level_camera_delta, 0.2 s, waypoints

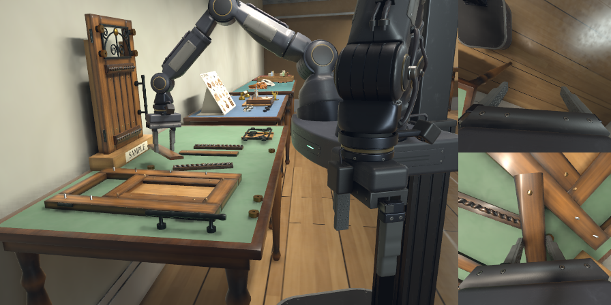R -238 309 1228, -5 100 -6, -86 -8 -50, 46. L 169 252 445, 0 100 0, 15 0 -99, 110. Base. Camera 385, -1 26 97, 100 4 0

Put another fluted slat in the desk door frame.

R514497446497482501497 L500500500500500500500 B500500500
